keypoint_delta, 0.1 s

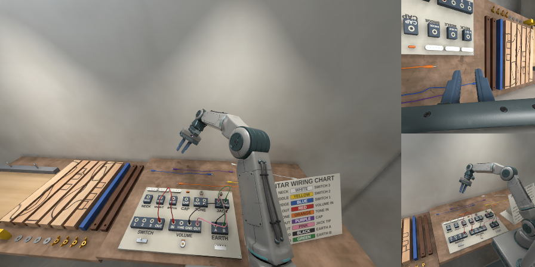R -112 474 591, -57 76 -30, -80 -60 -2, 21. Base. Camera 770, 0 53 85, 100 0 0

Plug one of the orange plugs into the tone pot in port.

R508524494493497503493499518 B500500500
